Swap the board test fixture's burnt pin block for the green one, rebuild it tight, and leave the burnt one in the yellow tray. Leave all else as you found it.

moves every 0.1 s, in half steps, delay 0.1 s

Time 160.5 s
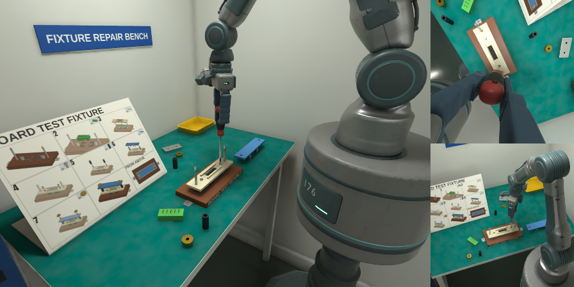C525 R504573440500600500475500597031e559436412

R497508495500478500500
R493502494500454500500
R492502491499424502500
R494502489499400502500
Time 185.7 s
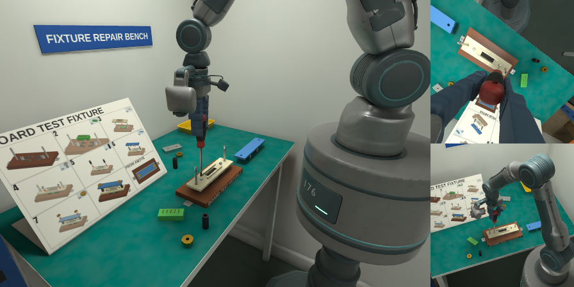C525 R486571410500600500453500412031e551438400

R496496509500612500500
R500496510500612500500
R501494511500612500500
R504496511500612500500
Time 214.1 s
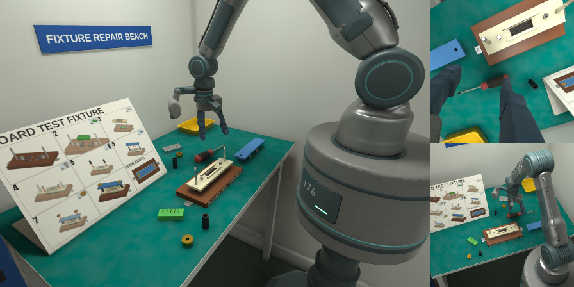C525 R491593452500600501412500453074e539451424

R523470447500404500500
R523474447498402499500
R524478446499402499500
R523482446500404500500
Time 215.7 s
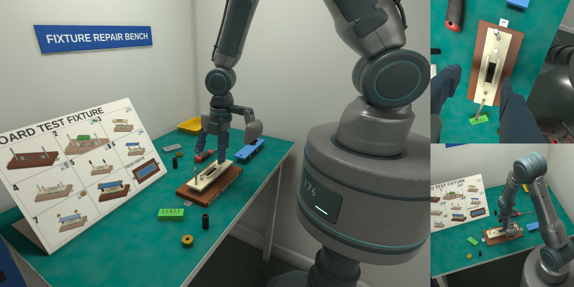C525 R503604420500600500583500445074e535450410

R503562501
R503550501
R500532500
R498518501498500501475
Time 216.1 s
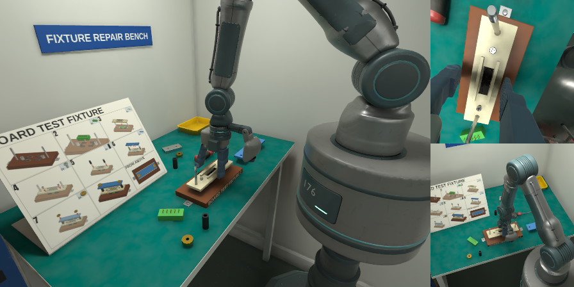C525 R503615420500600500583500445073e526459413

R498506501
hold
hold
hold
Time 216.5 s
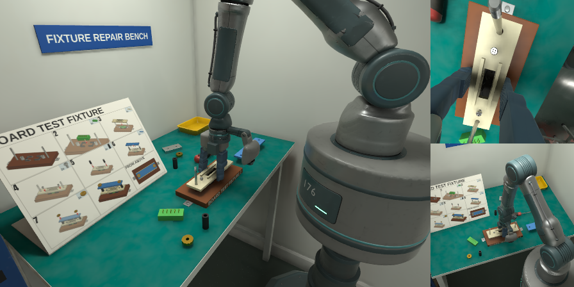C525 R502616421500600499584500445055e525460414

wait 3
R503494498
R503490498
R503488498
R503486498
R503488498
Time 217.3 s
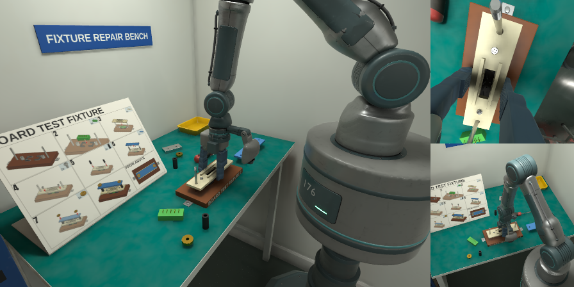C525 R502615420500600499584500445055e526458413

hold
hold
hold
R504476499
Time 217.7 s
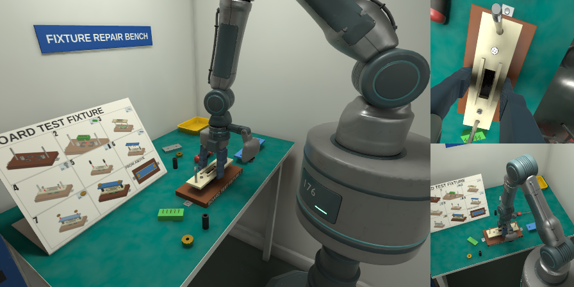C525 R502614420500600499584500445055e527458413

R504454499
R503440498
R503440498
R503440498
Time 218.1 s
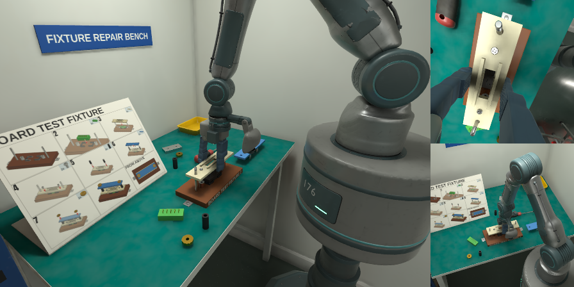C525 R502604420500600499584500445055e534450411

R504440499
R512442507
R519450521501500502500
R532468541
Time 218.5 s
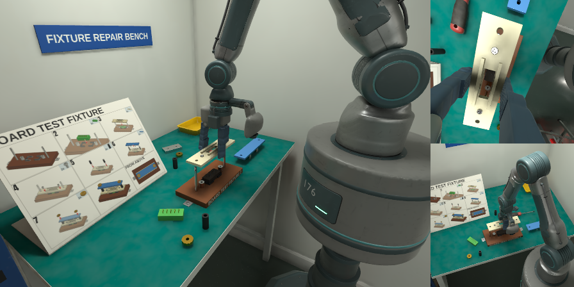C525 R504593422500600500583500445055e544443410

R546484561
R562494579
R572496594
R580498598
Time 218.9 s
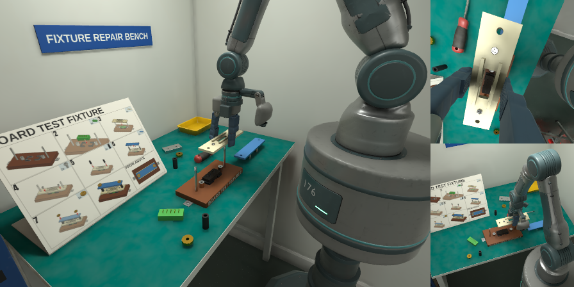C525 R516591438499600499584500445055e552441418

R579498601
R579498601
R578498599
R574498593
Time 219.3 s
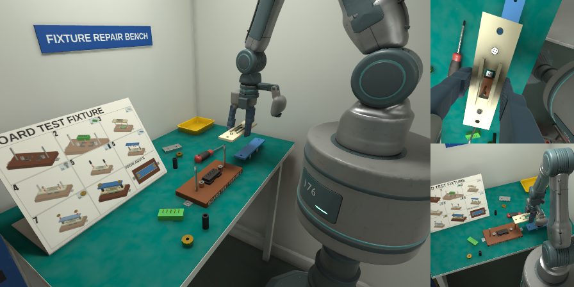C525 R532591458499600498584500445055e561441430

R566498581
R550496560503500498500
R534496540
R516496521
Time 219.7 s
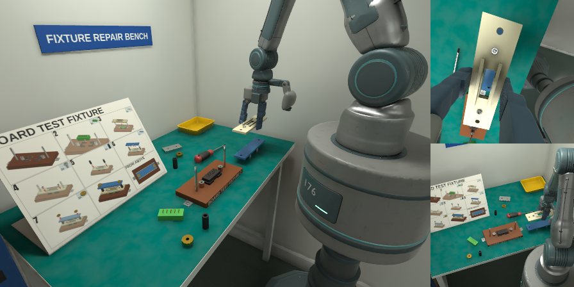C525 R542591472499600499583500445055e567442437

R507498507
hold
hold
hold
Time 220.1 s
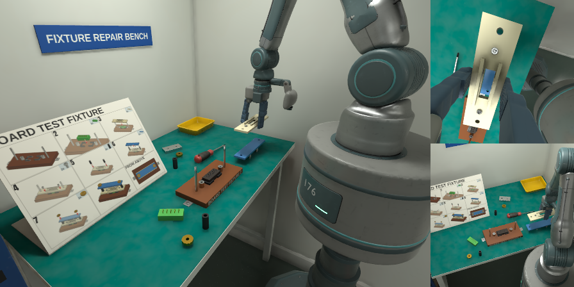C525 R543591473500600500584500445055e567442438

hold
R502520499
R502546499
R503572501
R503582501
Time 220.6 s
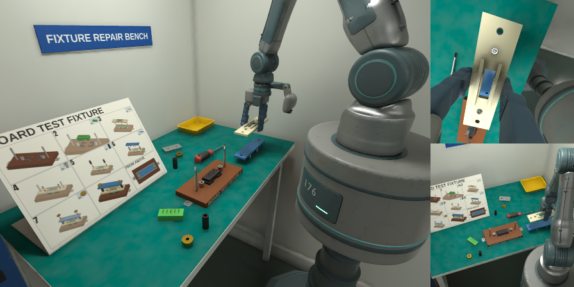C525 R543598473500600499584500445055e563447444

R503578498503502501500
R503564498
R503542498
R503526498
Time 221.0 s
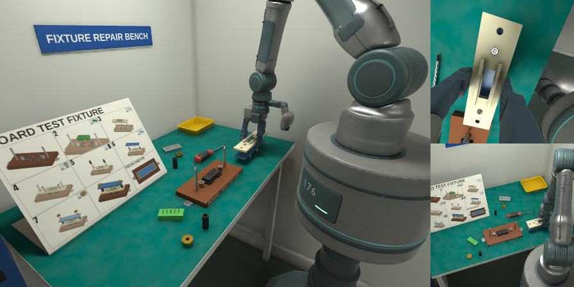C525 R543614473500600500583500444055e556458453

R503514501
R502512499500500500517
hold
R502500499
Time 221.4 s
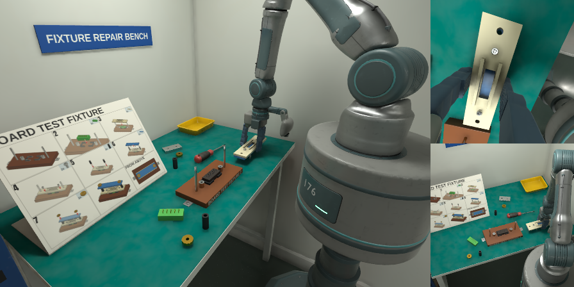C525 R543618473500600500583500444056e555460455

hold
hold
hold
hold
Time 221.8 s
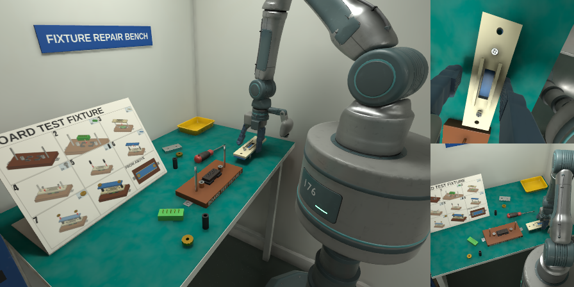C525 R543618473500600500583500444072e555460455

hold
hold
R503486498
R507472496
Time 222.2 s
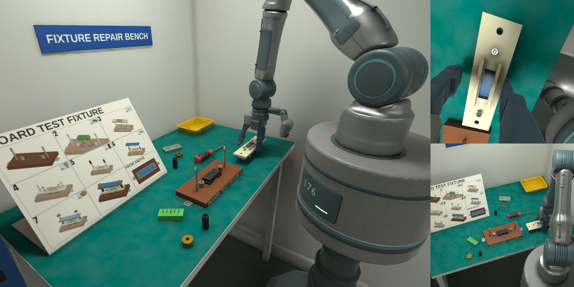C525 R543618473500600500583500444072e555460455

R504448495
R499430491500500500469
R479424473
R460428452
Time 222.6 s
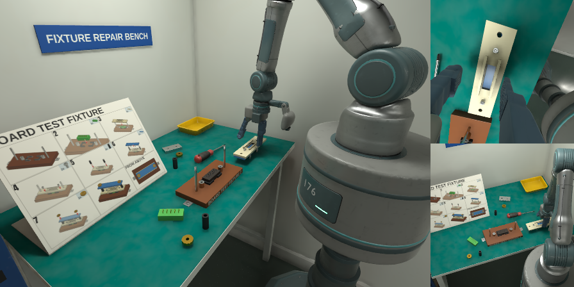C525 R543606472500600501583500444072e560450445

R440432430
R430434415
R424442406501498497500
R420454404503498491500
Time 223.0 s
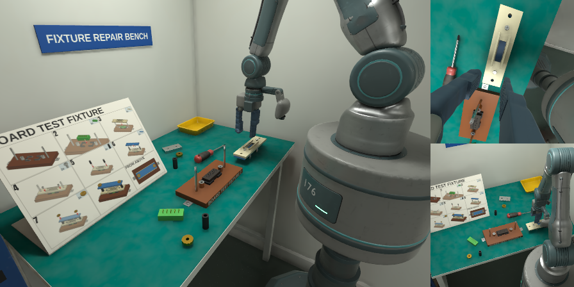C525 R530592457501600502583500444041e558441427

R420470402508498483500
R419484400513498477500
R421500399517496472500
R425514403520496468500
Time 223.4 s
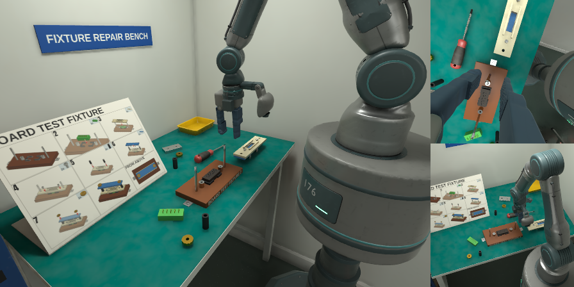C525 R513587437515598510583493445041e545442410

R444540427514498474500
R464566454508498483500
R486584481503498493500
R498588492502500499500
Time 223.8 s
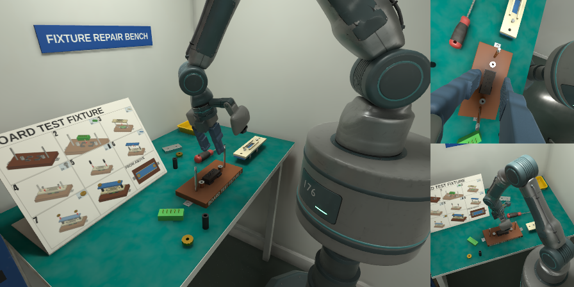C525 R502597424531593521583484446041e527456403

R503576498
R502560499
R500540500
R500526500
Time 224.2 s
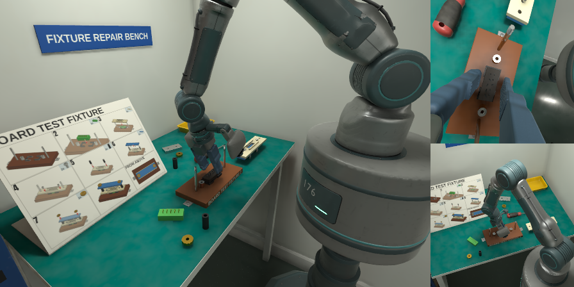C525 R502612424531593521582484446041e518466404

R500516500
R500512500500500500485
hold
R502500499
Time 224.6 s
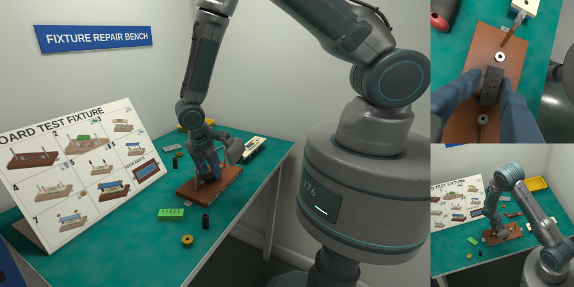C525 R501616424531593521582485446032e517468405

hold
hold
R505498497500500500496
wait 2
R505478497
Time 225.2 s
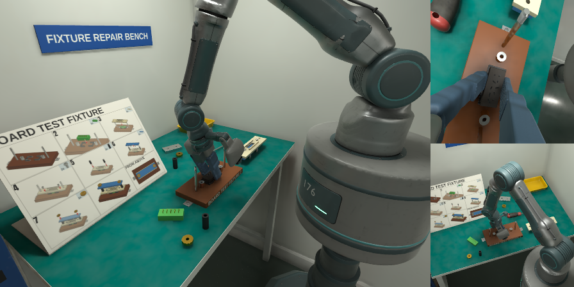C525 R501616424531593521582485445030e517468405

R505458497
R505444497
R504442500
R500442500
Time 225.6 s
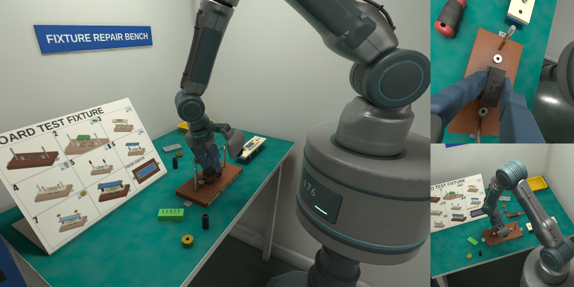C525 R501607424531593521583485446030e522461404

R502442499
R502444499
R503444501
R501444506500500500500
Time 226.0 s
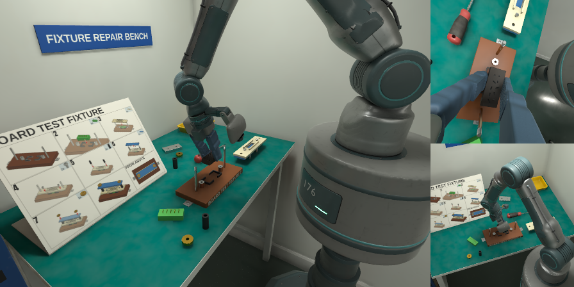C525 R501595424531593521582485445030e529453403

R501446513
R500450523
R500454531
R497462539
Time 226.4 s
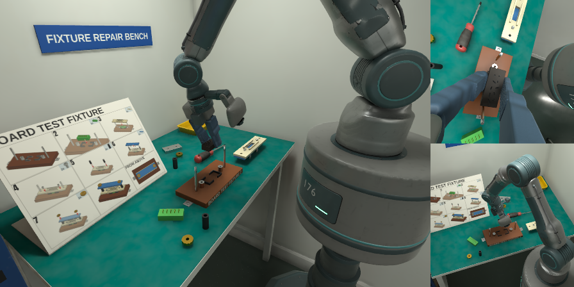C525 R501585429531593520582485446030e536448404

R496470544
R495476550501498502500
R496482556
R493488574502500503500
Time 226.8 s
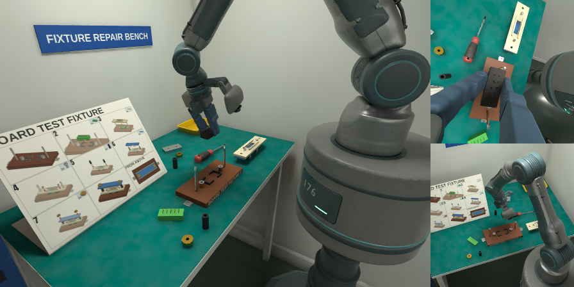C525 R499580439530593521583485446030e538447409

R490494594
R489500611504500502500
R488506621
R486510625504500502500
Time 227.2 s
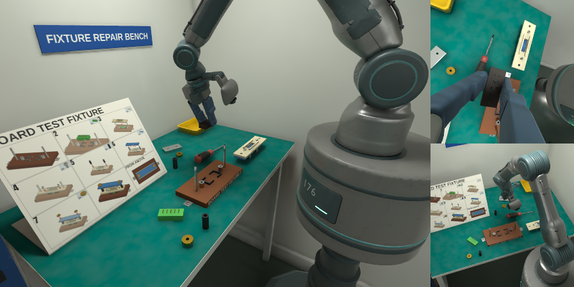C525 R497581461529593521583487446030e537451420

R486514625504500502500
R486514625505498504500
R487514625
R487512625505498504500
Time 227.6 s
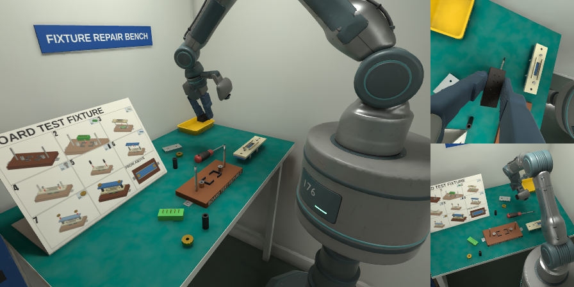C525 R493584487528594522583488446030e535460434

R486514625
R487514625505500504500
R487514625
R485512626
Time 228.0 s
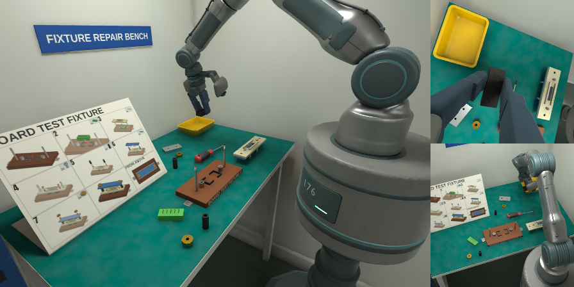C525 R490587514526594523583490445030e533472448

R485514624505498504500
R487514616
R489510601
R492506575504500502500
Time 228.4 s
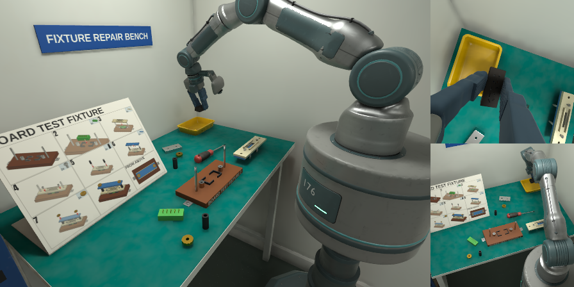C525 R488590538525594524583492446030e532490460

R495504550
R498500523
hold
hold
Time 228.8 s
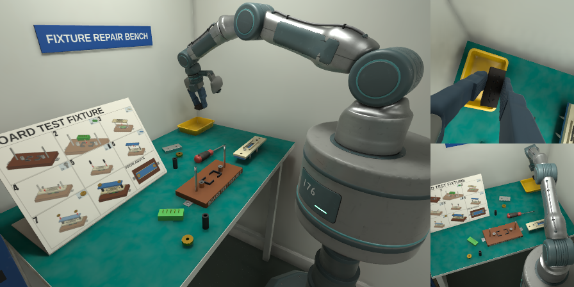C525 R487591545524594525583493445030e532497463

hold
R498520501
R493544504
R490570504
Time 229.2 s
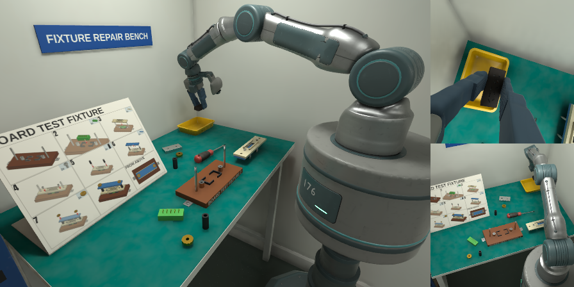C525 R486596545525594525583493445030e531502464

R488578503501502502500
R491578501
R496568500
R502554499
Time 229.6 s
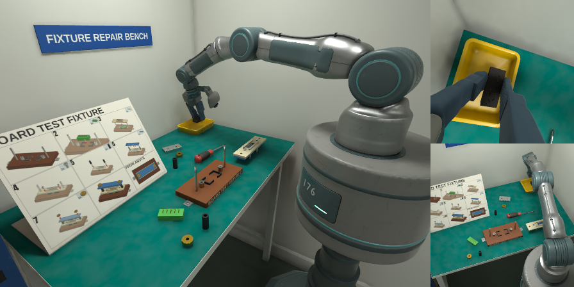C525 R483612546525594525583493444030e529517465

R503540498
R503520498
hold
hold
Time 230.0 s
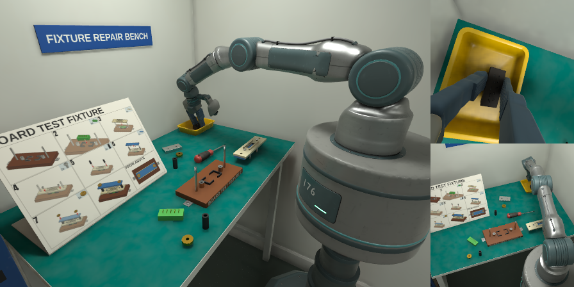C525 R483618546524594525583493445030e528521466

hold
R503496498
hold
R503498498
R503502498
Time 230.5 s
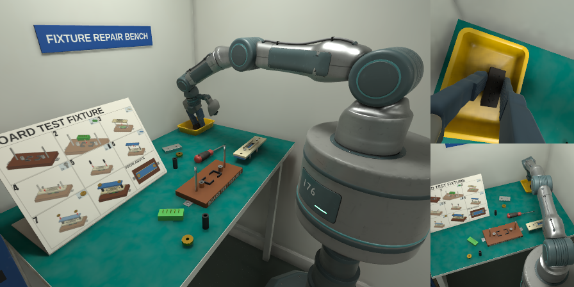C525 R483618546524594525583493445030e528521466

R503506498
R503506498
R503506498
R503506498
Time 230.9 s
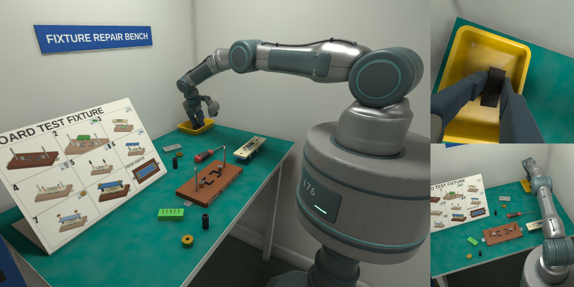C525 R483620546524594525583493445030e528524466

R505506497
R503496498
hold
hold
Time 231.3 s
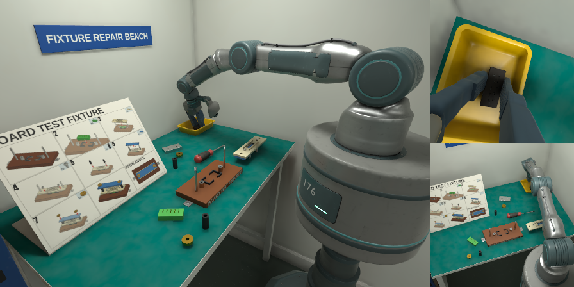C525 R483620547524594525583493445030e528524466

hold
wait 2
R504494495500500500510
R504494495500500500509
hold
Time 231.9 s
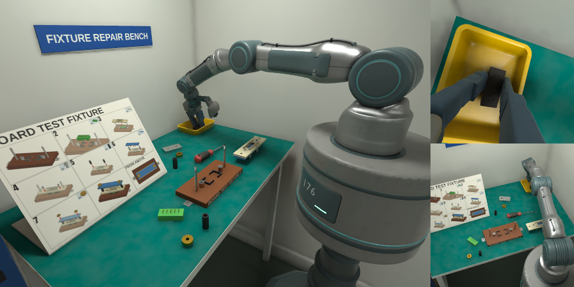C525 R483620546524594525583493445040e528523466

hold
hold
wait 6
R507486496
R508472495
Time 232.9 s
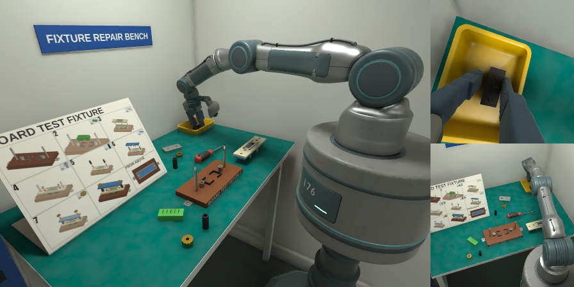C525 R483620546524594525583493445039e528522466

R507450496
R505434492
R502428473500504500500
R499434446500508500500
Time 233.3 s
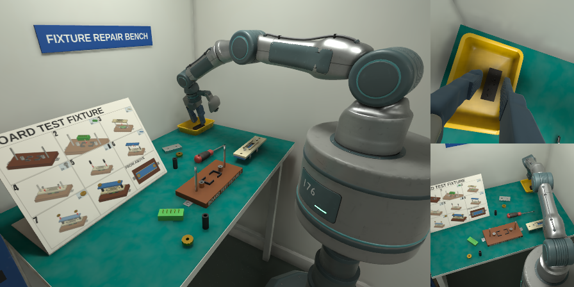C525 R484610545524594525583494444039e529509464

R496450414498514501500
R495464390497518499505
R494472376499520498500
R492472372499520498500
